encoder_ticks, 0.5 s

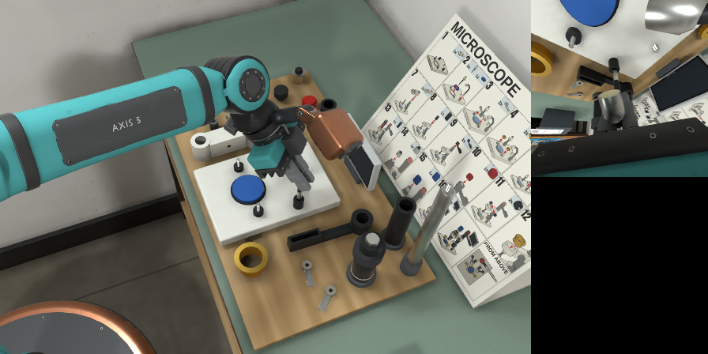R joints -31 -5 111 -33 61 74, 623 216 119, 47 -27 -84, 49 87 0, 8. Camera 488 -284 864, 8 57 -82, 99 -14 -1
1694,1989,3313,1672,2740,2886,8

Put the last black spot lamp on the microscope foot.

1694,1990,3319,1670,2734,2890,0
